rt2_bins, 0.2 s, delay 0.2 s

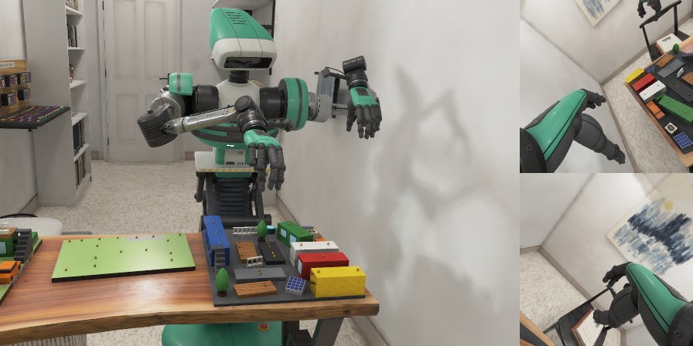R 720 -21 1059, 39 -7 -92, 91 19 37, 57, tips 15 11 124, 24 83 126, 6 83 125, -10 40 66, -22 39 60. L 361 328 1125, 0 -1 -100, -100 1 0, 96, tips 15 12 123, 21 -106 124, 4 -106 125, -13 -107 122, -28 -104 102. Base. Camera 1654 -231 1336, -95 19 -25, 19 98 5

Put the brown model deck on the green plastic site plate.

0 117 127 122 133 153 126 104 128 128 128 128 128 128 128 128 128 128 128 128 128 128 128 128 128 128 128 128 128 0 128 128 128 128 128 128 128 128 128 128 128 128 128 128 128 128 128 128
